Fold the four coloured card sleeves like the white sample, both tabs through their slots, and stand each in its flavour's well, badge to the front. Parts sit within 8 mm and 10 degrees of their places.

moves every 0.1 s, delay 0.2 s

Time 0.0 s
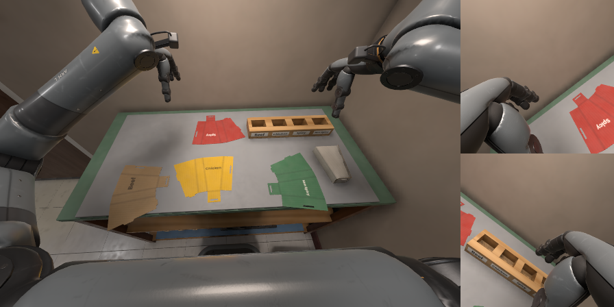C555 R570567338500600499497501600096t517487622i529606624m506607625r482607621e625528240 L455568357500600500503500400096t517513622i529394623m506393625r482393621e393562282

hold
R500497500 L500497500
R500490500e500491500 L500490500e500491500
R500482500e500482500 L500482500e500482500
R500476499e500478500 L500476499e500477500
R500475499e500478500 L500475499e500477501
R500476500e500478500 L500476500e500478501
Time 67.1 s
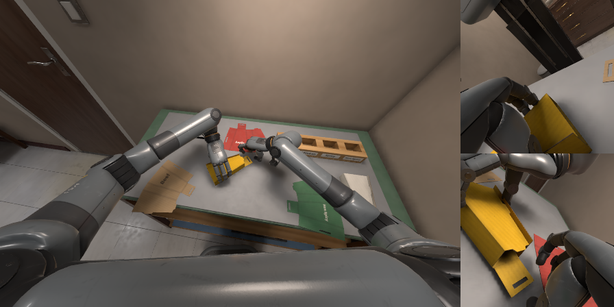C555 R525652350486598510419483556028t517515608i527577609m506544575r487540566e597606257 L490649327517597484467521592083t517508623i528406625m506412625r484415621e426589290

R501500501 Li500505500
Lt500489503
R498500500500499499500 Lt500489503i500504501
R485502500500493499500 Lt500491502m500512498
R474504501500488500500
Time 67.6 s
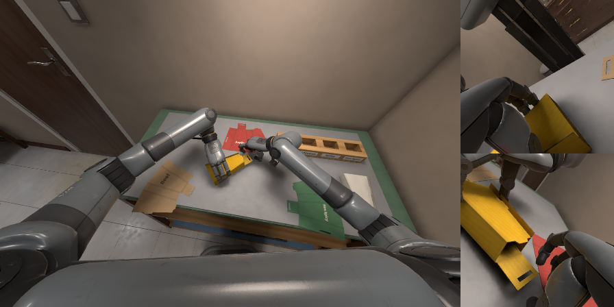C555 R525652350485598510420482558028t517515608i527577609m506544575r487540566e597607257 L489648327522597486468521593085t517510623i528405625m506411625r484415621e424590289

R478500500500491500500
R488495498500496500500 Li500503500r500502500
R493490496
R493488496
R491489496
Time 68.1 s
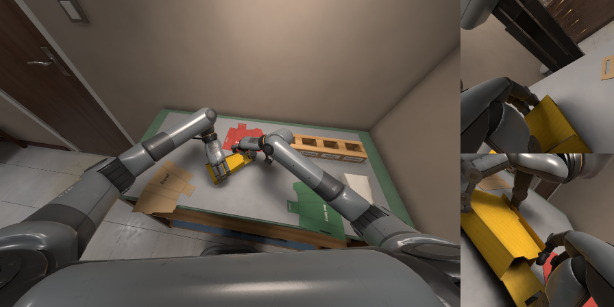C555 R517653350485599508413483547028t517515608i527577609m506544575r487540566e595606262 L489648327522597486468521593083t517509623i528406626m506413625r484416621e424590289

R490491496t501501500
R490493496
R492496496
R493498496t501500500
R495500497
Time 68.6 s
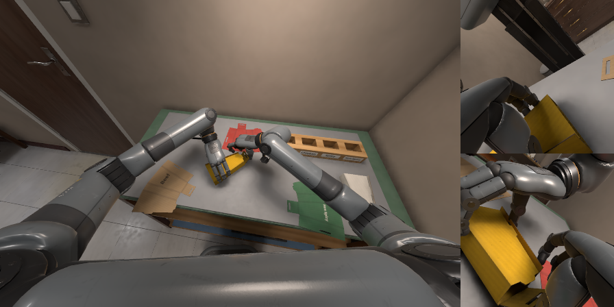C555 R512647348485599508413483547028t517516608i527577609m506544575r487540566e594606263 L489648327522597486468521593083t517509623i528406626m506413625r484416621e424590289

R495501497
R496501498
hold
R500499500
R508496503
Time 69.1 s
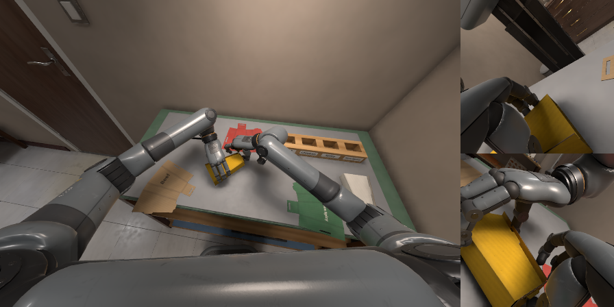C555 R509647347485599508413483547028t517516608i527577609m506544575r487540566e592607263 L489648327522597486468521592083t517509623i528406626m506413625r484416621e424590289

R516492508 L500500500
R521484510
R521475510
R514471508 Lt498492502i501503500
R508473505
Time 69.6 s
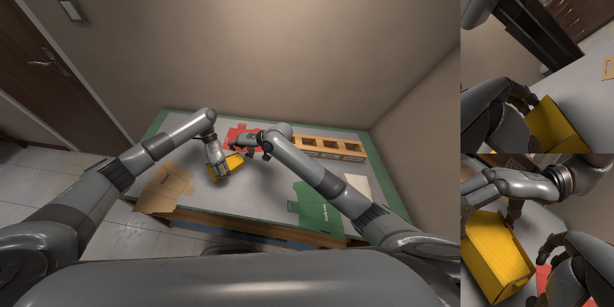C555 R515643349485599508413483547028t518516608i527577609m506544575r487540566e595605264 L489648327522597486468521593083t517509623i528406626m506413625r484416621e424590289

R504483502
hold
hold
hold
R500500500t499500501i500501502m500500501
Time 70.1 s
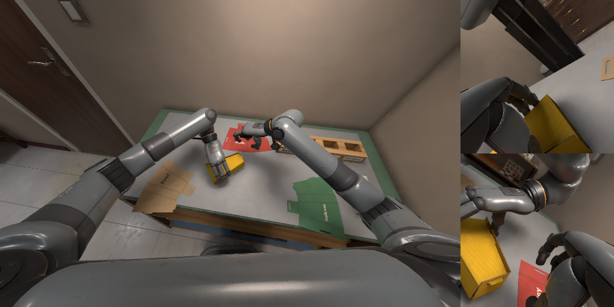C555 R519633352485599508413483547028t518516608i527577609m506544575r487540566e599601266 L489648327522597486468521593084t516511622i528407625m506413625r484416621e424590289

Rt499496507i500507510m500501512r500499505
Rt499486514i501517515m500511531r500502526
Rt500476513i502522512m500539545r498529550 Lt501491503i500502501m500510499
Rt500477506i501516505m500559535r496557547
Rm500550516r495556525
Ri500504499r497538503
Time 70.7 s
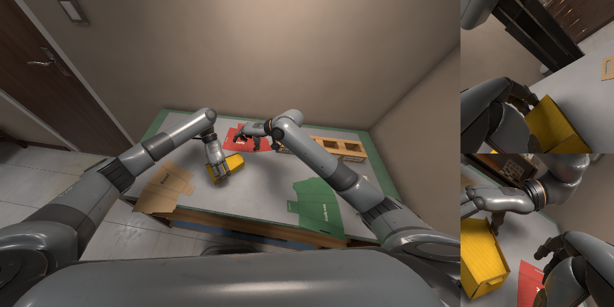C555 R519633352485599508413483547071t517496623i528600625m506567618r487554610e599601266 L489648327522597486468521593087t517512622i528406626m506412625r484416621e424590289

Rm500509499r498518498
hold
R502498499t500505501i499493501m500495499r500494499 L500493499499499500500
R505495497t500510501i499487501m500489499r501489500 L500482498496496500500e494494502
R508491495t500509501i499487500m500488500r501489500 L501477495491492501500
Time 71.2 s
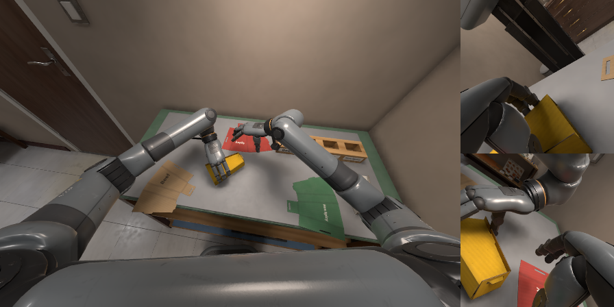C555 R519633352485599508413483547096t517488622i529605624m506606625r482606621e599601266 L489648327522597486468521592085t517510623i528406626m506412625r484416621e424590289

R509489494t500507501i500496500m500494501r500496500 L502482493484486502500
R509488494t500506500i500497500m500494500r500496500 L504488492479482502500
R509486494500501500500t500504500m500499500r500496500 L505489493476479502500
R508482494t500506501i500495500m500499500 L506488495476478502500
R508479495500501499500t500501500i500499500m500499500 L506487497476478502500
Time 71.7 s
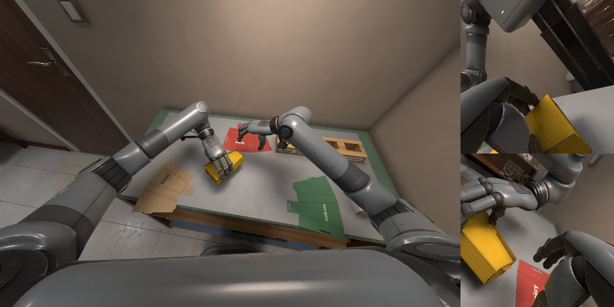C555 R524627349485598508414483547074t517501624i528591625m506592625r483593621e602599264 L490638323525591466447542574085t517510623i528406626m506412625r484416621e422589289

R506477496t500504500i500498500m500498500 L507487498475479502500
R504474497499502499500t500499499i500502500 L508487501475479502500e491506491
R503473499 L508487505476478502500e488505490
R501472501499502499500t500498500 L508487506476478502500t498492502i500504500
R496472500499503499500 L508487509475478502500
